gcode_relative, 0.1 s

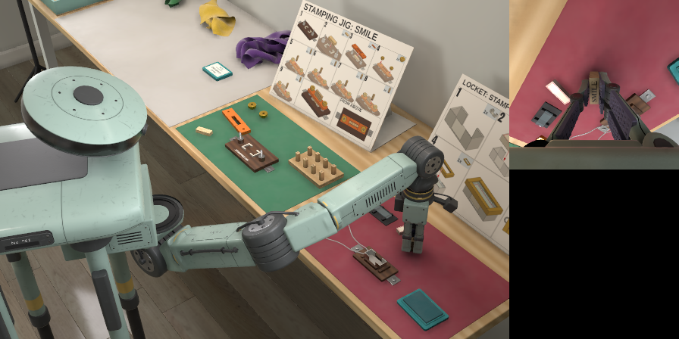R 796 -136 26, 0 0 -100, -44 -90 0, 13. Base. Camera 294 -1256 1199, 10 78 -62, 98 -18 -6

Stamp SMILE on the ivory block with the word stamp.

G91 G1 X0.0 Y-0.1 Z3.4 A0.0 B0.0 C0.0 S7.3
